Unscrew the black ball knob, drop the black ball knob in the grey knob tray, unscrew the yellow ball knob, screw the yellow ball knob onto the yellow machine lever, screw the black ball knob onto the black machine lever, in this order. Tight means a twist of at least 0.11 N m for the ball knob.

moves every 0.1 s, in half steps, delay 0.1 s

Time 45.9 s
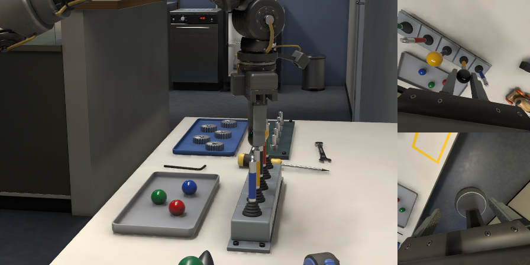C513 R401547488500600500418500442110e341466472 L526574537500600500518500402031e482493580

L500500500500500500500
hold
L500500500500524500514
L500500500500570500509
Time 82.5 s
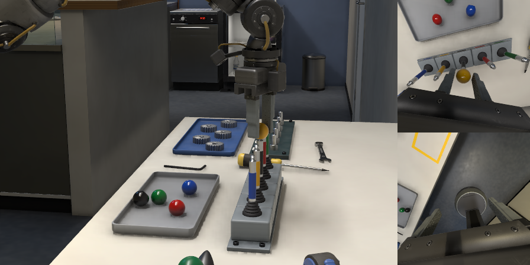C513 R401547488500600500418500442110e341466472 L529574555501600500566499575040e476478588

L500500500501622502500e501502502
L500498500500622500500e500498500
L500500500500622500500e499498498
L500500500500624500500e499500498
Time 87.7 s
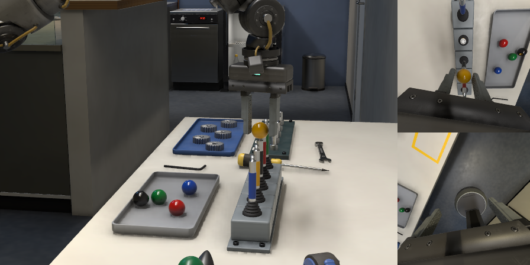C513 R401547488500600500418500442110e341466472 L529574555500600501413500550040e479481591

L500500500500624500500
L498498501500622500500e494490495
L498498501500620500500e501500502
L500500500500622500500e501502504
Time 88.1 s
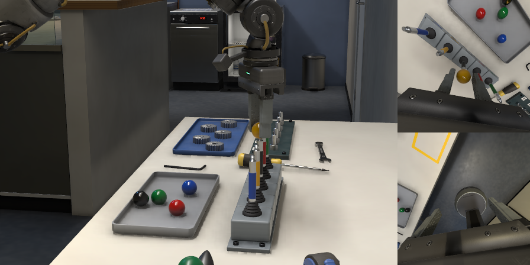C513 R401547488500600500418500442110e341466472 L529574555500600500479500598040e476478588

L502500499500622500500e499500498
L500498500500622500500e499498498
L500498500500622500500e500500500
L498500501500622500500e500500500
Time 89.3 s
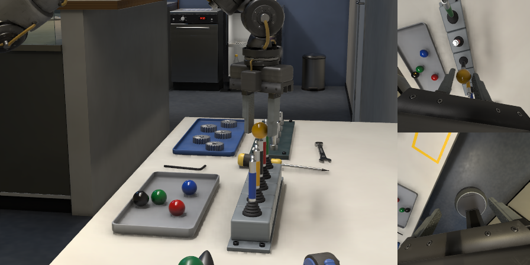C513 R401547488500600500418500442110e341466472 L530574555500600500575500434040e476477587

L498498499500444500500e508512514
L498498499500390500500
L498498499499378498500
L499498498499376498500
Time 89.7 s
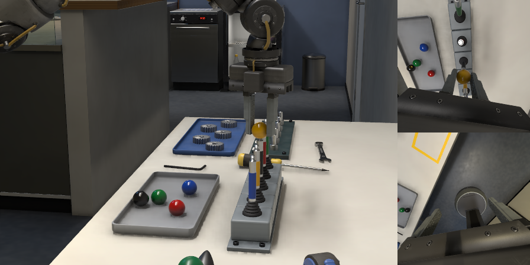C513 R402547488500600500419500442110e341466472 L529574555500600501593500464031e477478588

L499498498498376499500
L499498498498376499500
L499498498498376499500
L501498498499376498500
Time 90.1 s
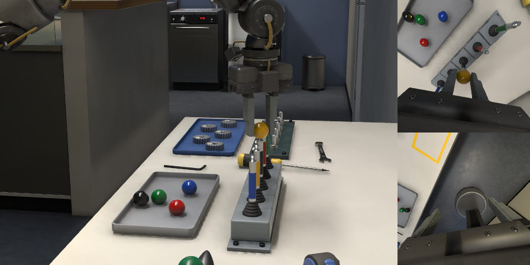C513 R401547488500600500418500442110e341466472 L529574555500600501589499545031e479482591

L501498498499376498500e514528512
L502498499499376498500
L502498499498376499500
L502498499498378499500
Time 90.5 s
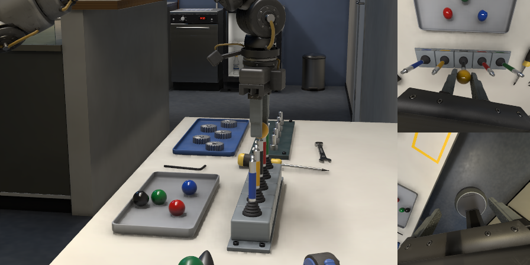C513 R401547488500600500418500442110e341466472 L529574555500600501525499597031e482487594

L502498499499378498500e505510503
L502498499500376500500e500502500
L502498501499376498500
L502498501499378498500e499500502
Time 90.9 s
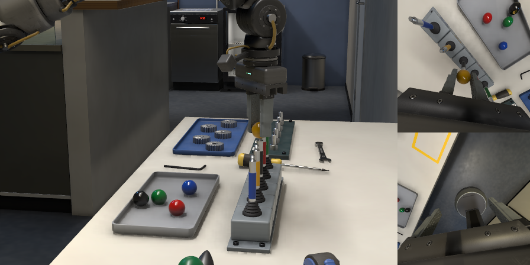C513 R401547488500600500418500442110e341466472 L529574555500600501445500584031e483489594

L502498501499376498500e496494501
L501498502498378499500
L501498502499378498500e501500502
L501498502500378500500e498498501
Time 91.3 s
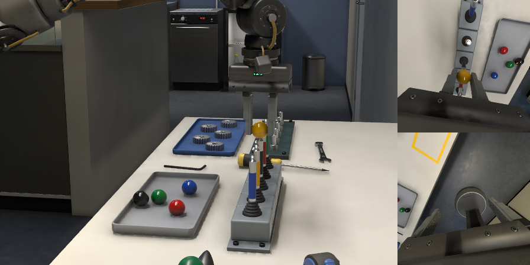C513 R401547488500600500418500442110e341466472 L529574554501600500401501515031e483489595

L501498502500376500500e498496499
L499498502500376500500e500498500
L499498502500378500500e500500500
L499498502500378500500
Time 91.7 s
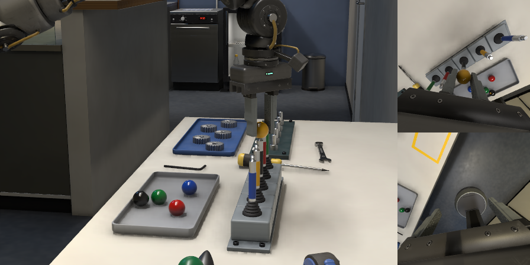C513 R402547488500600500418500442110e341466472 L529574554500600500423500436031e483489595

L499498502500378500500e499500502
L498498501500376500500
L498498501499384498500
L498498501500424500500
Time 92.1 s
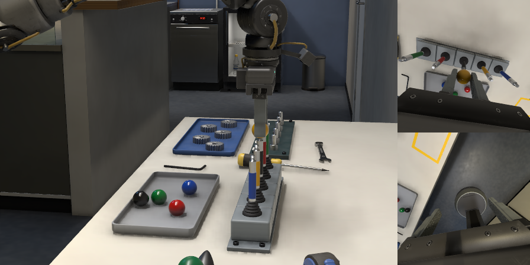C513 R401547488500600500418500442110e341466472 L530574555500600501495501400031e483490594

L498498501500468500500
hold
hold
hold
L498498501500546500515
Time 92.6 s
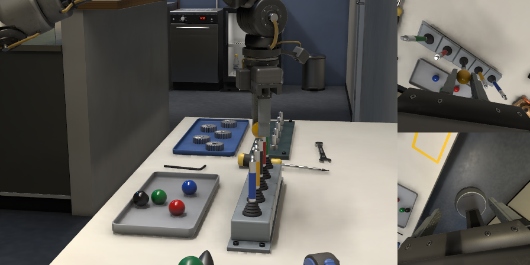C513 R401547488500600500418500442110e341466472 L530574555501600501519501402031e484491595

L498498501500594500509
L498498501500620500500
L498500501500622500500
L500500500500622500500
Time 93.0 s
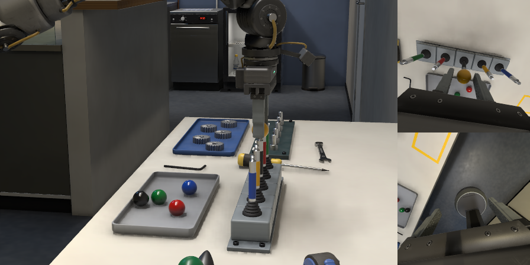C513 R401547488500600500418500442110e341466472 L529574555501600500469500405045e483489595

L499500498502624501500
L500498500502624499500
L500498500500622500500
L498498501500622500500
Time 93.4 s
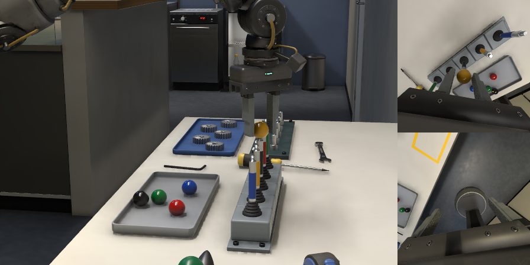C513 R401547488500600500418500442110e341466472 L529574555501600501409501460040e480484592

L498500501500622500500
L500500500500624500500
L500500500502622499500
L500500500502622499500
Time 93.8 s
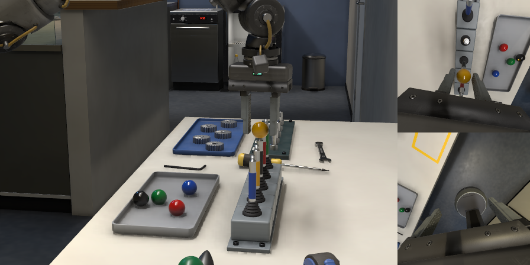C513 R401547488500600500418500442110e341466472 L529574555500600500409500541040e478480590

L500498500500622500500e493488490
L498498501500622500500e497494497
L500498500500622500500e500500500
L500500500500624500500e500502500
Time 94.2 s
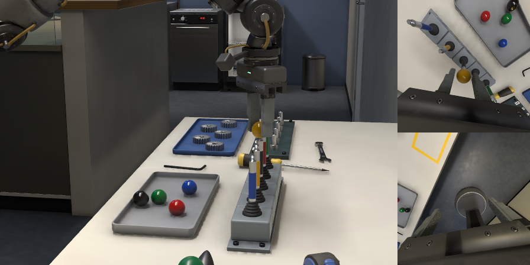C513 R401547488500600500418500442110e341466472 L529574555500600500469500595040e476478588

L500500500500622500500e501502502
L500500500500620500500e501500502
L500498500500622500500e500498500
L500498500500622500500e499498498
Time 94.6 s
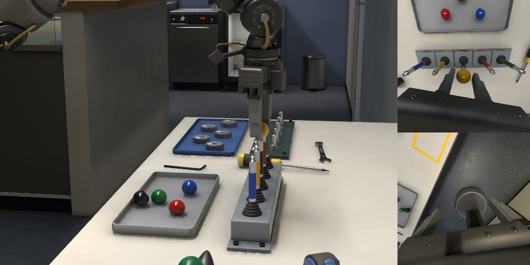C513 R401547488500600500418500442110e341466472 L529574555500600500550500587040e476478588

L500500500502622499500e499500498
L499500498502622499500e500502500
L499500498500622500500e500500500
L498500501501622502500e501500502
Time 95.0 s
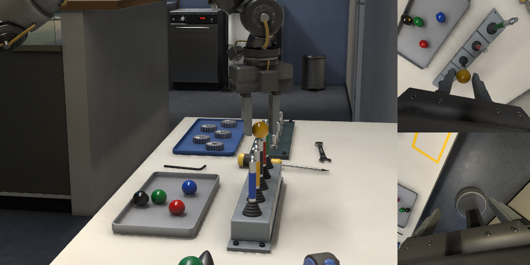C513 R401547488500600500418500442110e341466472 L529574555501600501598499521040e476478588

L499498502500624500500e500498500
L500498500500624500500e499498498
L500500500500606500460
L500500500500530500500
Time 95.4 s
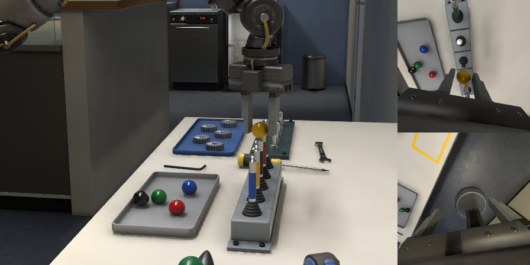C513 R401547488500600500418500442110e341466472 L529574555501600500581500441040e476477588

L498500501500444500500
L500498500500390500500
L499498498500378500500e516524518
L499498498500376500500
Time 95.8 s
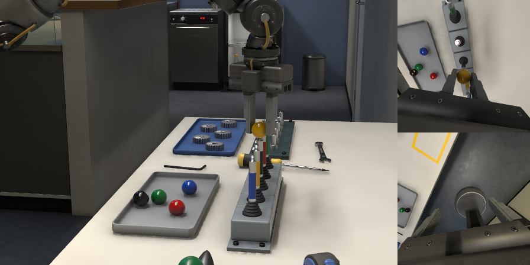C513 R401547488500600500418500442110e341466472 L529574555500600500589500455031e477478588

L499498498498376499500
L499498498498376499500
L500498500499378498500
L500498500500378500500
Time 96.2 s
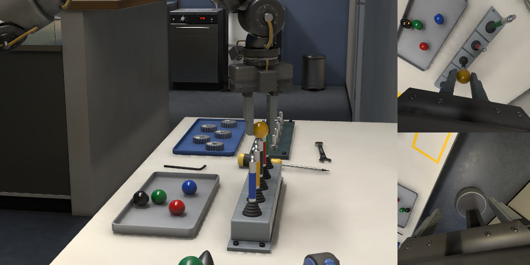C513 R401547488500600500418500442110e341466472 L529574555500600500593500536031e480483592

L500498500500376500500
L502498499499376498500
L502498499499378498500e512526511
L502498499499378498500e507518508
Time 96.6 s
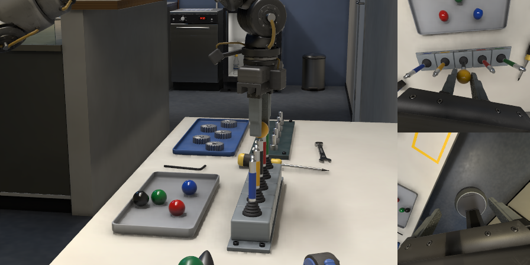C513 R401547488500600500418500442110e341466472 L529574555500600501535499594031e482487594

L502500499498378499500
L502500499499376498500e501502502
L502500499499378498500e498496501
L501500502500378500500
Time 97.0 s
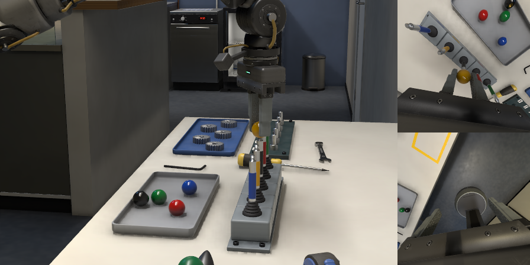C513 R401547488500600500418500442110e341466472 L529574555500600501454500589031e483490595

L501500502498378501500e499500504
L501500502498376499500e499496502
L501500502499378498500
L501500502500378500500e500500500
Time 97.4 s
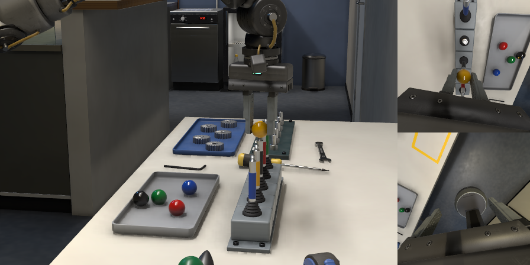C513 R401547488500600500418500442110e341466472 L529574555500600500403500525031e483489595

L501500502500378500500e499496498
L501500502500378500500
L499500502500376500500e500500500
L499500502500376500500e498496499
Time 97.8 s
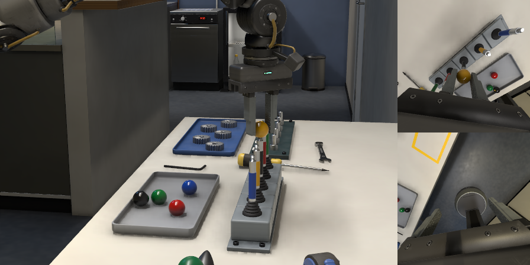C513 R401547488500600500418500442110e341466472 L529574555501600500416501446031e483489595

L498500501500376500500
L498500501500378500500
L498500501500386500500
L498500501500424500500
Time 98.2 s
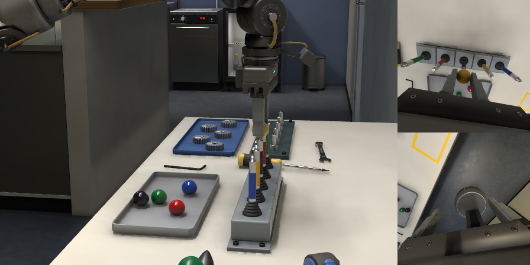C513 R401547488500600500418500442110e341466472 L529574555501600501485501401031e483490595

L498500501500466500500
hold
hold
hold
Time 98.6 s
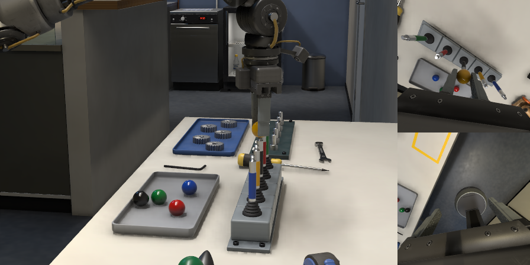C513 R401547488500600500418500442110e341466472 L529574555501600501519500402031e484492595

L498500501500548500515
L498500501500594500509
L498500501500620500500
L500498500500622500500
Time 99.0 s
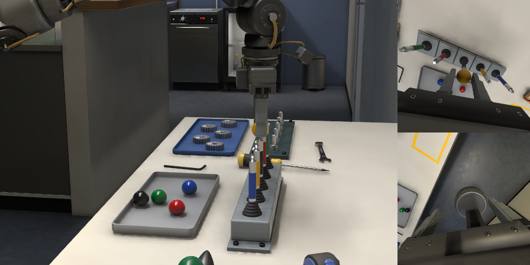C513 R401547488500600500418500442110e341466472 L529574555501600500490500401044e483490595

L500498500500624500500
L500498500502622499500
L499498498502622499500
L499500498501624502500
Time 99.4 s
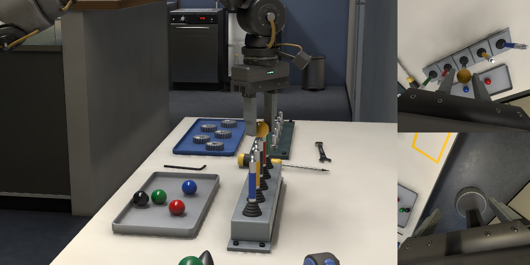C513 R401547488500600500418500442110e341466472 L529574555501600500419501441040e481486594

L500500500501622502500
L501500502500622500500
L500498500499622498500
L498498501500622500500
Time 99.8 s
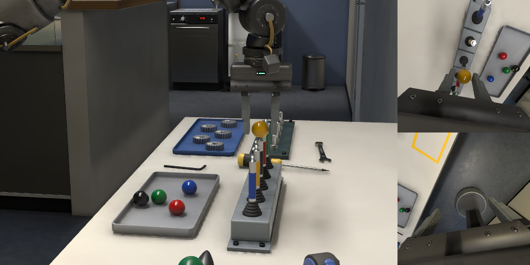C513 R401547488500600500418500442110e341466472 L529574555500600500402500521040e479482591

L498498501502622499500
L500500500502622499500e490486486
L499500498500622500500e496494495
L500500500500622500500e501500502
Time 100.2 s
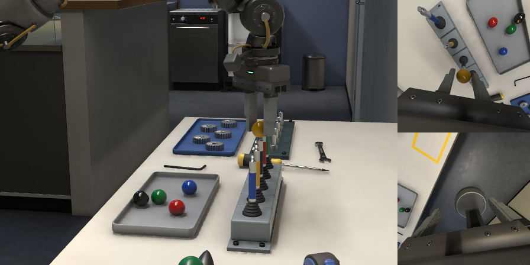C513 R401547488500600500418500442110e341466472 L529573555501600501450500587040e476478588

L501498502500622500500e500498500
L500498500500622500500e500500500
L499498498500622500500e500500500
L499500498500622500500e500500500
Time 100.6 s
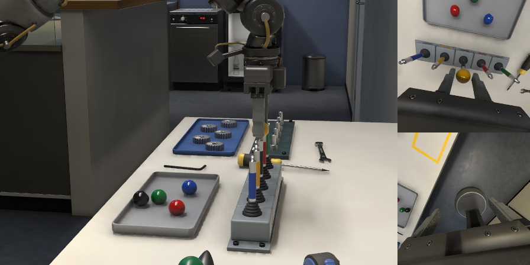C513 R401547488500600500418500442110e341466472 L529573555500600500531500595040e476478588

L500500500500622500500e499498498
L500500500500622500500e500500500
L500500500500622500500e500500500
L498498501502622499500e500500500
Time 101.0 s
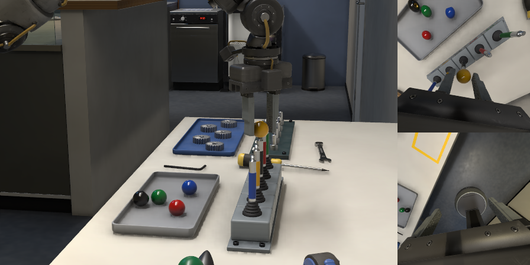C513 R401547488500600500418500442110e341466472 L529574555500600500591500541040e476477588

L498498501502622499500e500500500
L500498500500624500500e500500500
L500500500501624502500
L500500500500608500460
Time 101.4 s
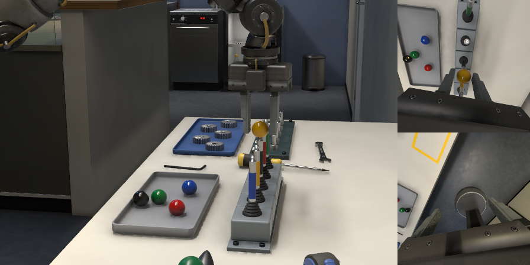C513 R401547488500600500418500442110e341466472 L529573555501600500592499460040e476477588

L498500501500530500500e499498498
L498500501500444500500
L500500500500392500500
L500500500500376500500
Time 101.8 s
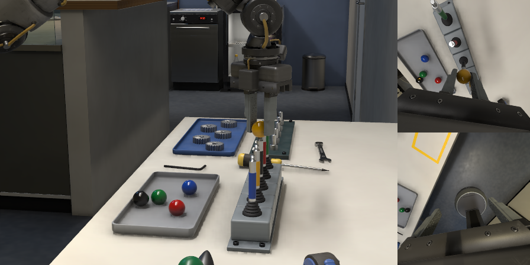C513 R401547488500600500418500442110e341466472 L529574555501600500578500437031e476477587

L500500500500376500500
L500500500498376499500
L500500500498376499500e517526522
L500500500498376499500
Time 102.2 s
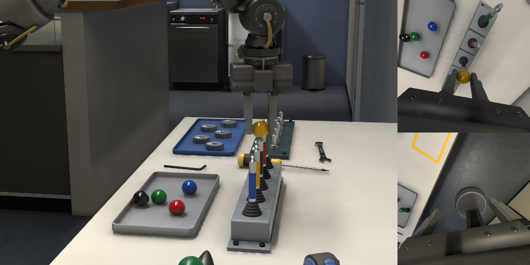C513 R401547488500600500418500442110e341466472 L529573555500600501599499516031e478480590

L500500500500378500500
L500500500500378500500
L500500500500378500500
L500500500499378498500
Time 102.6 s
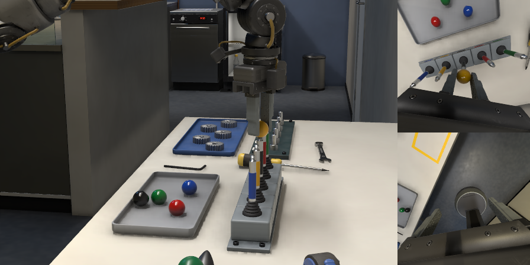C513 R401547488500600500418500442110e341466472 L529573555500600500554499584031e481485593

L500500500499376498500
L500500500499376498500
L500500500498376501500e502506501
L500500500498378501500
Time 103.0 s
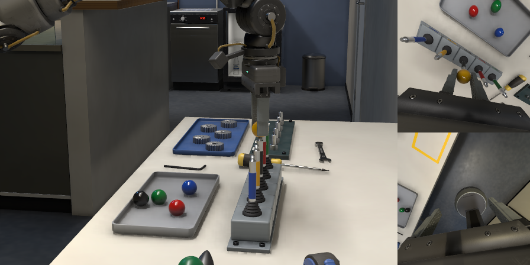C513 R401547488500600500418500442110e341466472 L529573555501600501474500596031e483489595

L500500500500378500500e500502500
L501500502499378498500e500496500
L501498502499378498500
L501498502500378500500e498498501
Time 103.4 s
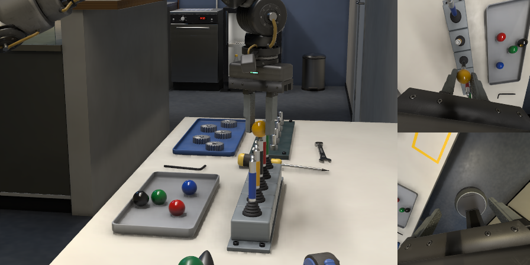C513 R401547488500600500418500442110e341466472 L529573555500600500411500545031e483489595

L501496502500376500500e498496499
L501496502499376498500
L500496500499376498500e500498500
L498496501500378500500e496494499
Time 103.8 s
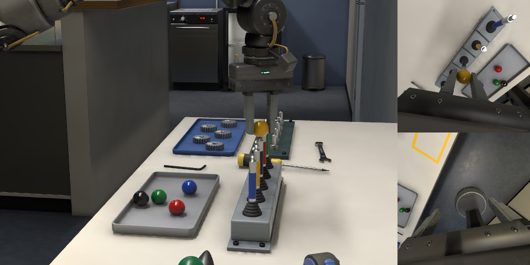C513 R401547488500600500418500442110e341466472 L529573555501600500407501463031e483489595

L498496501498378501500
L500498500498378501500e500500500
L500498500500378500500
L500496500500384500500
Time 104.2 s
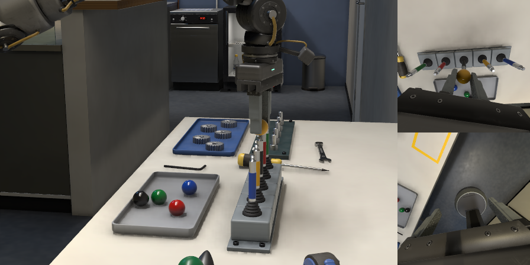C513 R401547488500600500419500442110e341466472 L529573555500600500464500407031e483489595

L498498501500424500500
hold
L500500500500494500500
hold
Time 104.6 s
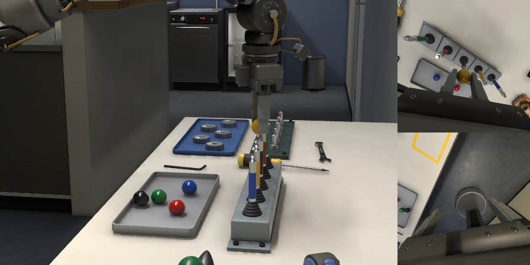C513 R401547488500600500418500442110e341466472 L529572555500600500518500402031e483490595

hold
L498482492500498500500
L495466483
L491462457500498500500
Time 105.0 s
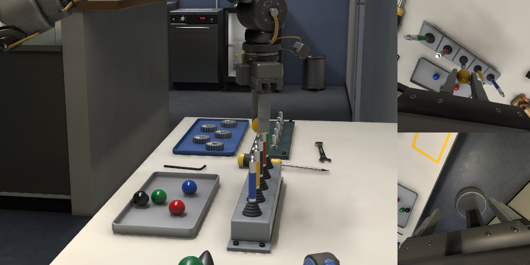C513 R402547488500600500418500442110e341466472 L529571554500600500520500402031e483490594

L486472433500498500500
L486496425500496500500
L488516435500496500500
L493526456500496500500
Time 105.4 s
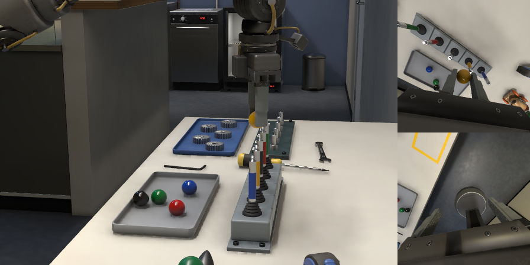C513 R401547488500600500418500442110e341466472 L527567542500600501522501402031e481488584

L496524478499496498500
L498514492
hold
L500500500
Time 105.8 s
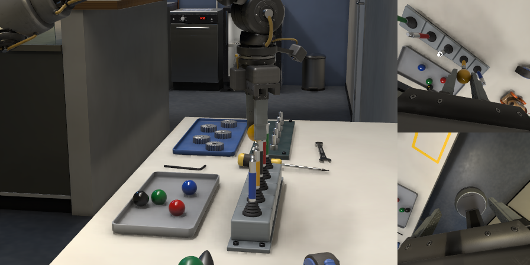C513 R402547488500600500419500442110e341466472 L526571537501600500524500403031e481491580

hold
hold
L500504500
L500508500
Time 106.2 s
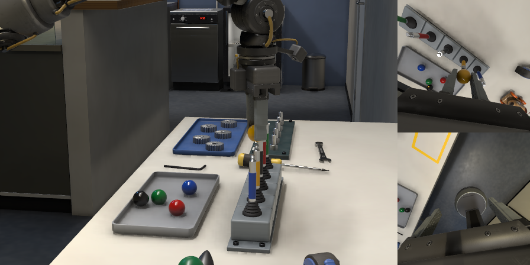C513 R401547488500600500418500442110e341466472 L526571537501600500524500403031e481491580

L500512500
L500514500500508500500
L500510500500546500500e502504501
L500504500500590500500e499496498
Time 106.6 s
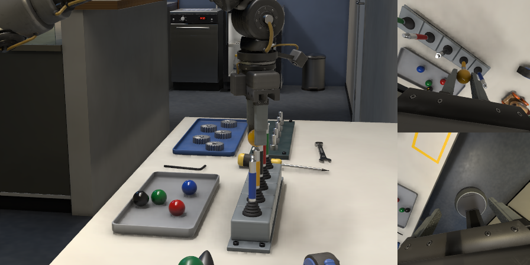C513 R401547488500600500418500442110e341466472 L526573537501600501519500402031e481492580

L499504498501616502500
L499504498501624502500
L499504498501624502500
L499504498500624500500
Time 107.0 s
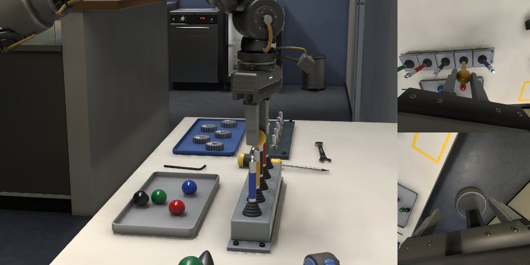C513 R401547488500600500418500442110e341466472 L526573537500600500446500416031e480490579

L500504500502622499500
L500504500502624499500
L498504501502624499500
L498504501502624499500
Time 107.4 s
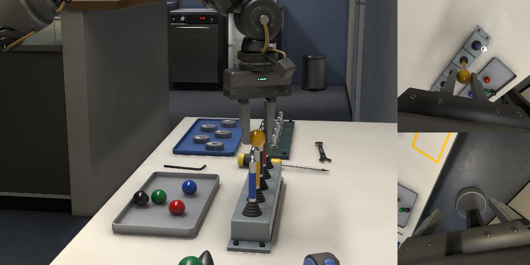C513 R401547488500600500418500442110e341466472 L526573537501600500401501483031e478486578

L498504501500624500500
L498504501501624502500
L498504501502624501500e493490490
L498504501502624499500e498498494
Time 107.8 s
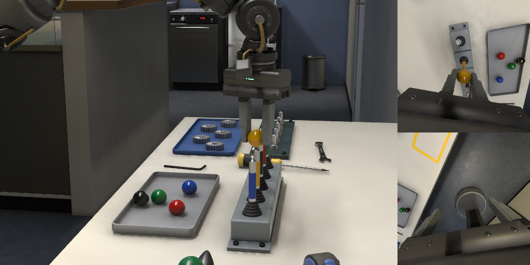C513 R401547488500600500418500442110e341466472 L526574537501600500422501562031e476481577

L498504501502624499500e500500500
L498504501501626502500e500502500
L500504500501626502500e501502498
L500504500502624501500e499502498
